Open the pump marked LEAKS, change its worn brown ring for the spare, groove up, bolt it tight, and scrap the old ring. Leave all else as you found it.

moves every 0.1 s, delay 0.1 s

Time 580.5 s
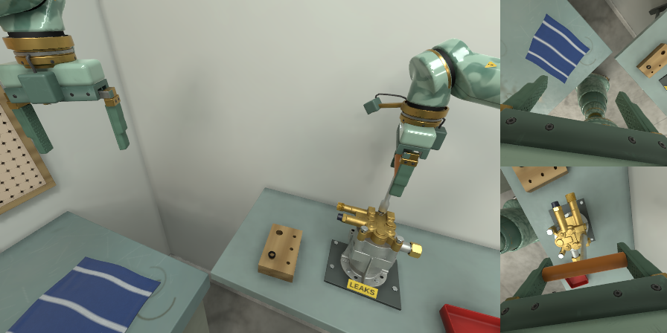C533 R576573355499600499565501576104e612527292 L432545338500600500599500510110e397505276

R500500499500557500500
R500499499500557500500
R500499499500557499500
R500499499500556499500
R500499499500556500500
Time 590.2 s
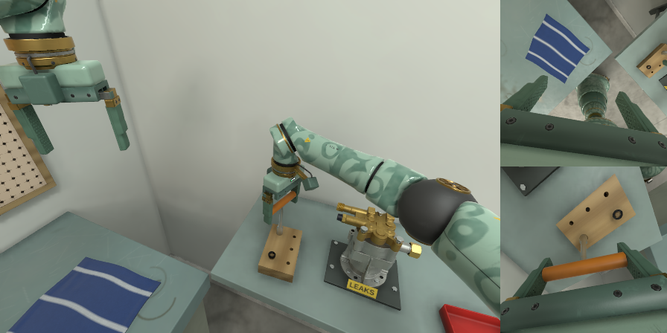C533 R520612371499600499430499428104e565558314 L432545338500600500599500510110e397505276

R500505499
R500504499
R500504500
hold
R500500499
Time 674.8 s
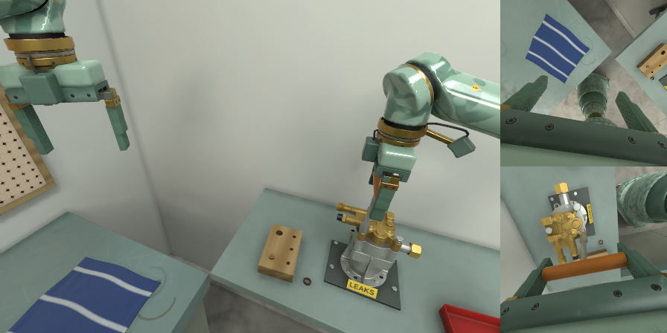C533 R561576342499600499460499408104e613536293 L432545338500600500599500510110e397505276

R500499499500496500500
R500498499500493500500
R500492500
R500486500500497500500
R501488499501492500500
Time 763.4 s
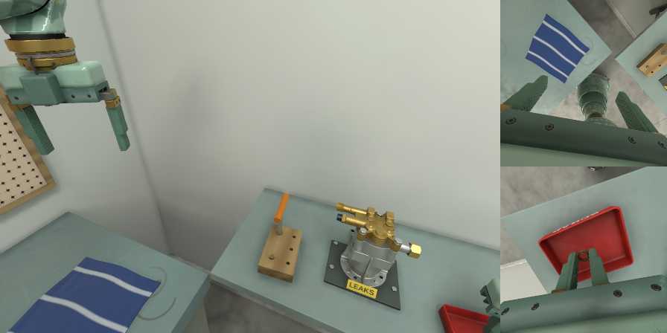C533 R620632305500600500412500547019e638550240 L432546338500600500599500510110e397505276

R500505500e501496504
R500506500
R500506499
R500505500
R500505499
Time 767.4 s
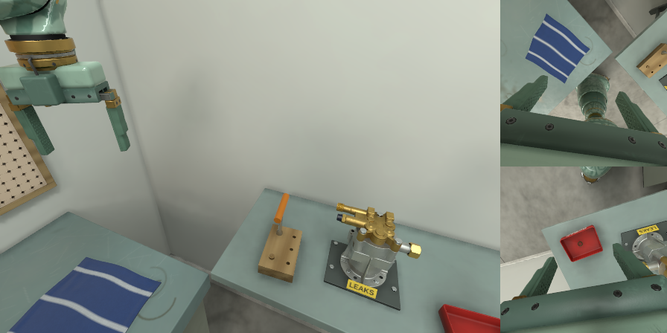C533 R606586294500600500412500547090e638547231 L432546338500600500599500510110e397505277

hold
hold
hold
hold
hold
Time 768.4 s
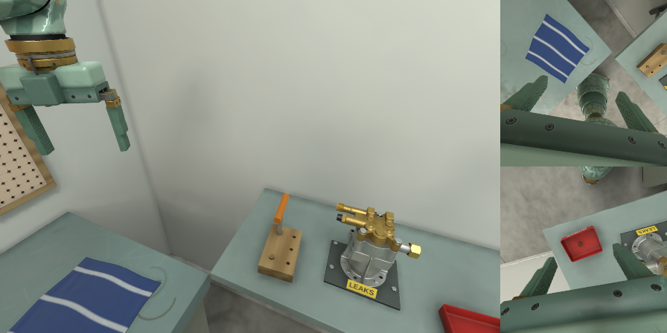C533 R606586294500600499412500547090e638546231 L432546338500600500599500510110e397505276

done
